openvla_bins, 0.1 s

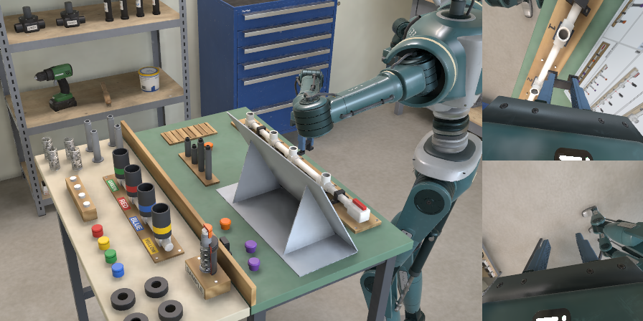R 579 -296 2116, 0 86 52, 67 38 -63, 50. L 198 -52 1711, -1 86 51, -70 36 -61, 30. Base. Camera 997, 1 -85 -52

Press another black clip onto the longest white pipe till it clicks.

128 128 128 128 128 128 116 132 136 143 127 141 137 3 128 128 128
